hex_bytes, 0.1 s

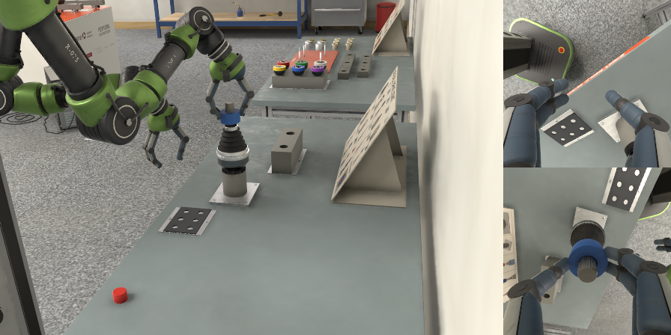R -77 462 1381, 0 100 0, -99 0 -10, 42, tips 0 -30 145, 12 30 146, -12 29 147. L -260 605 1425, 0 100 0, 84 0 54, 50, tips 0 35 146, 12 -33 147, -12 -33 147. Base. Camera 706, -2 41 91, 100 5 0

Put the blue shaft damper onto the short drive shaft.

800800800800800800C8380080080080080080080080080080080080080080080099E800800800800800800800800800800800800
